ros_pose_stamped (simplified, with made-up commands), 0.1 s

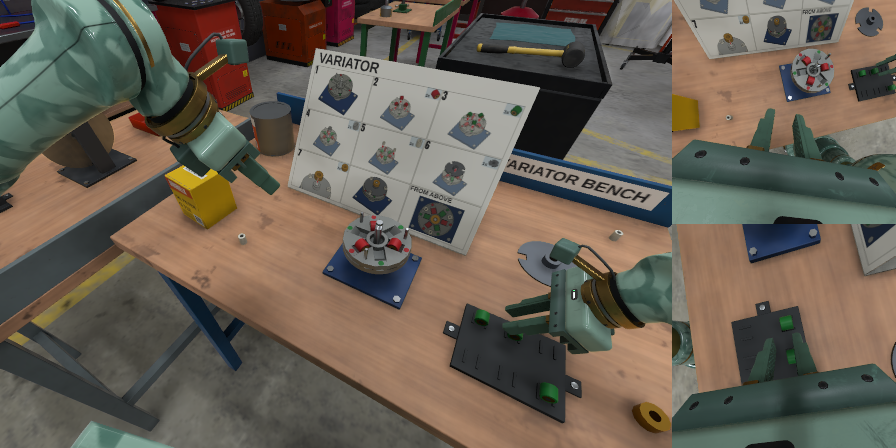R 407 -216 65, 14 49 -86, 96 -28 0, 25. L 423 195 268, 39 -32 -86, -64 -77 -1, 27. Base. Camera 120 18 519, 68 16 -72, 23 -97 0
right_pose: {position: {x: 0.4069, y: -0.2160, z: 0.0648}, orientation: {x: -0.771, y: -0.580, z: -0.209, w: 0.160}}
right_gripper: {position: 0.0247}
left_pose: {position: {x: 0.4229, y: 0.1948, z: 0.2685}, orientation: {x: 0.908, y: -0.329, z: 0.246, w: 0.086}}
left_gripper: {position: 0.0265}
base: {forward: 0.0000, left: 0.0000, turn_left: 0.000}

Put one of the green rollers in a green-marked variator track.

right_pose: {position: {x: 0.4120, y: -0.2098, z: 0.0564}, orientation: {x: -0.771, y: -0.580, z: -0.209, w: 0.160}}
base: {forward: 0.0000, left: 0.0001, turn_left: 0.000}
